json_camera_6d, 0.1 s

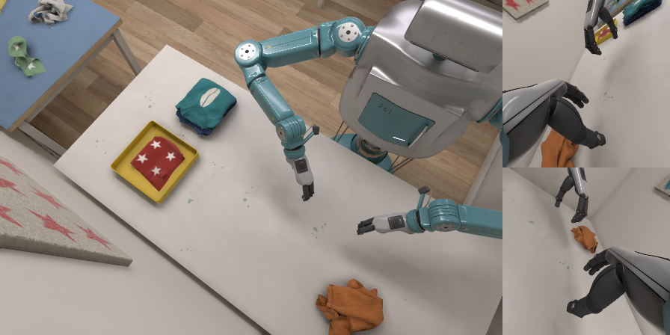R 172 55 1088, 7 42 90, 27 86 -43, 70, tips 16 4 124, 21 89 126, 4 90 125. L 388 189 1029, -4 35 94, 99 -9 8, 69, tips 15 -5 125, 21 -89 126, 4 -89 125. Base. Camera 1196, -5 -34 -94
{"right": {"position": [0.172, 0.055, 1.088], "rotation": [0.961, -0.273, 0.053, 0.269, 0.864, -0.426], "gripper": 0.070, "thumb": [0.016, 0.004, 0.124], "index": [0.021, 0.089, 0.126], "middle": [0.004, 0.090, 0.125]}, "left": {"position": [0.388, 0.189, 1.029], "rotation": [-0.113, -0.932, 0.345, 0.993, -0.091, 0.080], "gripper": 0.069, "thumb": [0.015, -0.005, 0.125], "index": [0.021, -0.089, 0.126], "middle": [0.004, -0.089, 0.125]}, "base": [0.000, 0.000, 0.000]}

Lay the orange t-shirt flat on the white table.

{"right": {"position": [0.171, 0.055, 1.089], "rotation": [0.960, -0.273, 0.052, 0.269, 0.863, -0.428], "gripper": 0.070, "thumb": [0.016, 0.004, 0.124], "index": [0.021, 0.090, 0.125], "middle": [0.004, 0.090, 0.125]}, "left": {"position": [0.388, 0.188, 1.030], "rotation": [-0.113, -0.931, 0.346, 0.993, -0.091, 0.079], "gripper": 0.070, "thumb": [0.015, -0.004, 0.125], "index": [0.021, -0.089, 0.126], "middle": [0.004, -0.089, 0.125]}, "base": [0.007, 0.027, 0.002]}
